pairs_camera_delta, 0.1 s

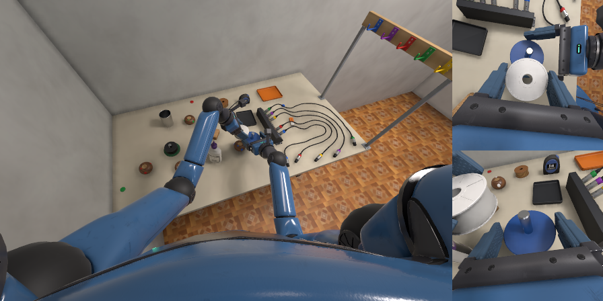R 134 -66 876, -32 -47 82, 93 -31 18, 92. L 75 -94 803, 56 29 78, 28 82 -51, 68. Base. Camera 831, 0 -52 -85

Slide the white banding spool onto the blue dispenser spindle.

R: position x=+0 y=+0 z=-1 rotation rx=+0.2 ry=-0.1 rz=+0.0 grip=-14 | L: position x=+22 y=-4 z=+4 rotation rx=+0.0 ry=+0.2 rz=-0.1 grip=-13
